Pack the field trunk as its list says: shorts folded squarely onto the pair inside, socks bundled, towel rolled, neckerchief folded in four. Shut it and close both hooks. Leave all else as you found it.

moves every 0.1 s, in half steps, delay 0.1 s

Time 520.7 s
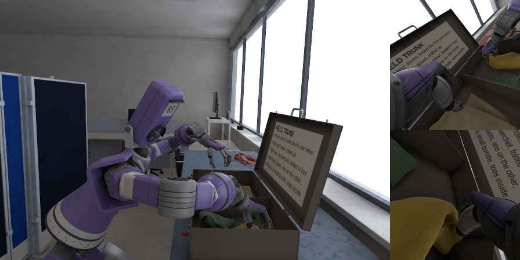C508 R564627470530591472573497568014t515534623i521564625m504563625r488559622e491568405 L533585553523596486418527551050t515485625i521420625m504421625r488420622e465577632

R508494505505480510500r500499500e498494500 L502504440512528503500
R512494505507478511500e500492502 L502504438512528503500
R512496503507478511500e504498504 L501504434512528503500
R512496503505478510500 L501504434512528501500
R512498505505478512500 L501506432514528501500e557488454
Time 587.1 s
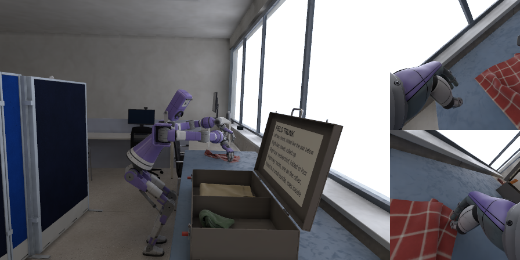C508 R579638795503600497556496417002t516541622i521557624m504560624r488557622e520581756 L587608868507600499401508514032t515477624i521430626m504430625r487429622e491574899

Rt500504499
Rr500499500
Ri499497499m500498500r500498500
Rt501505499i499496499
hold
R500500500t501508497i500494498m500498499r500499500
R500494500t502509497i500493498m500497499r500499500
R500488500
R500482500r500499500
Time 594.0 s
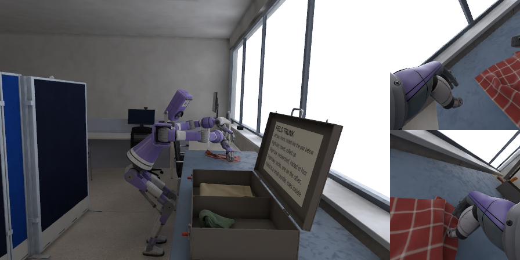C508 R579637797502600499554498416035t515522625i521573626m504573626r488571622e520582759 L587608868507600499401508514032t515477624i521430626m504430625r487429622e491574899

R500508500t502521494i500489497m500494498r500497500
Rt501515496m500495499r500497500
R500506500t500505499i500497500r500497500
Rt499496502i500501501m500499501r500497500
R500506500t499493503i500502502r500497500
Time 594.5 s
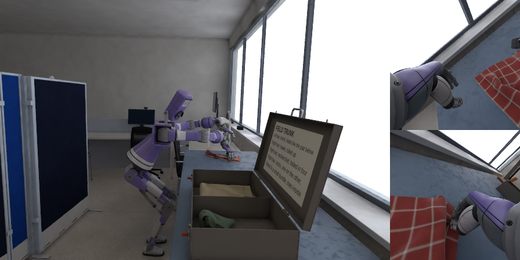C508 R579638797502600498554497416005t516543620i521561623m504565623r488565622e520582760 L587608868507600499401508514032t515477624i521430626m504430625r487429622e491574899

Rt499492503i500503502r500497500
R500508500t500494502
Rm500500501r500498500
hold
Rt500494502i500504501m500501501r500501500
R500508502t499491502i500505501m500502501r500505500
Rt499490502i500506501m500503501r500507500
Rt500489502m500503501
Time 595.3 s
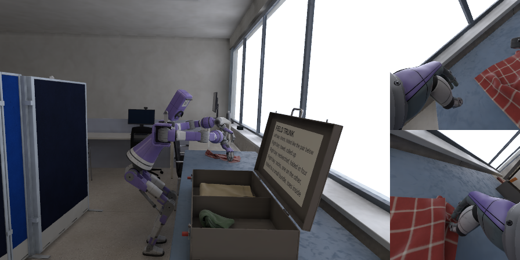C508 R579638798502600498554497416014t515535623i521564625m504565625r488564622e520582760 L587608868507600499401508514032t515477624i521430626m504430625r487429622e491574899

R498508500t500489502i501504501m500503501
Ri501501501m500501501r500499500
Rt500491502m500500501
Rt500497501i500497500m500497500r500497500
R500508502t500505499i499495498m500498499r500494500
Rt501516496i499490497m500495498
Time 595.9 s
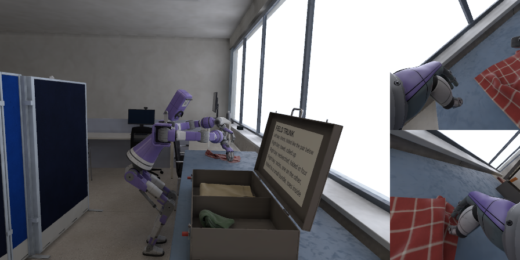C508 R579637797502600498554497416022t515529624i521566626m504566625r488566622e520582760 L587608868507600499401508514032t515477624i521430626m504430625r487429622e491574899

Rt502521493i499488496m500495498
Rt503523491i500488496m500494498
Rt502517493i500490497m500495499r500498500
R500506500t502512495i500491497
Rt501508497i499492498m500498500r500497500
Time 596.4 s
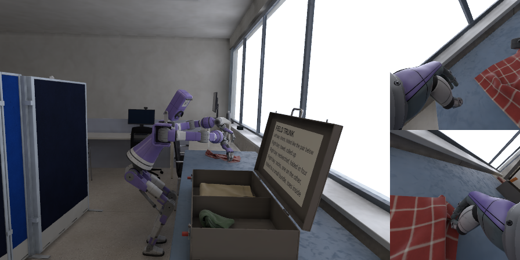C508 R579638798502600498554498416000t516545620i521558623m504559623r488561622e520582760 L587608868507600499401508514032t515477624i521430626m504430625r487429622e491574899

Rt501504499i499494499m500499501r500497500
Rt500499501i500497500m500500501
Rt501499501m500501501
Rt500496502i500499500r500501500
Rt500490503i500503501m500502501r500503500
Rt499489504m500502502
Rt500489503i500504502
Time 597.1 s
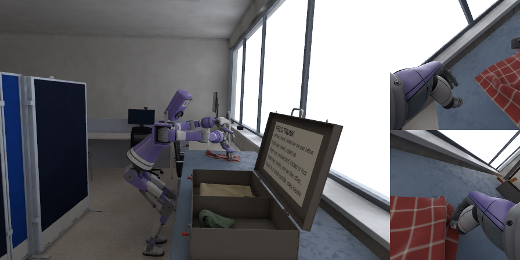C508 R579638797502600498554497416001t515541622i521556624m504558624r488558622e520582760 L587608868507600499401508514032t515477624i521430626m504430625r487429622e491574899

Rt500494502i500502501m500502501r500498500
Rt500502500i500497500m500499500r500495500
Rt500505499i500497499
Rt500503499m500499500
Rt500501500r500498500
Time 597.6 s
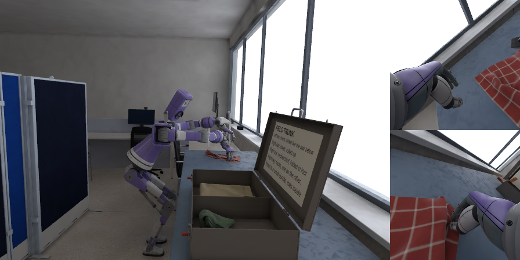C508 R579637798502600498554497416003t515539623i521557625m504558625r488556622e520582760 L587608868507600499401508514032t515477624i521430626m504430625r487429622e491574899

Rt500498501i500501500
Rt501500500i500499500
Rt501506498i500496499m500498500
R500506500t502513495i499492497m500496499
Rt502513495i499492497
Rt502512495r500499500
R498504500m500498499
